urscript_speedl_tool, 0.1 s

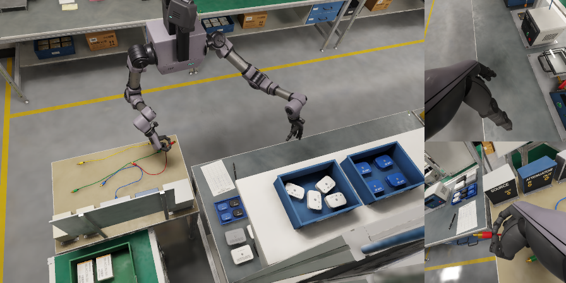R -120 1404 812, 79 56 25, 2 39 -92, 0, tips 15 37 109, 21 51 109, 5 45 62, -12 43 56, -28 40 50. L 609 1336 857, -16 83 -53, -80 -43 -43, 96, tips 15 12 123, 26 -106 124, 5 -106 125, -16 -106 122, -40 -102 103. Base. Camera 1561, 8 85 52, 100 -9 0

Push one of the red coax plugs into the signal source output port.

speedl(in_tool([-0.082, 0.036, -0.057, -0.25, 0.01, 0.64]), a=5) # right
rq_move(255) # right
set_thumb([-0.005, -0.020, 0.015]) # right
set_index([0.005, 0.019, 0.015]) # right
set_middle([0.000, 0.000, 0.000]) # right
set_ring([-0.001, 0.010, -0.009]) # right
set_little([0.000, 0.000, 0.000]) # right
speedl(in_tool([0.000, 0.000, 0.000, 0.00, 0.00, 0.00]), a=5) # left
rq_move(0) # left
set_thumb([0.000, 0.000, 0.000]) # left
set_index([0.000, 0.000, 0.000]) # left
set_middle([0.000, 0.000, 0.000]) # left
set_ring([0.000, 0.000, 0.000]) # left
set_little([0.000, 0.000, 0.000]) # left
set_base([0.000, 0.000, 0.00])
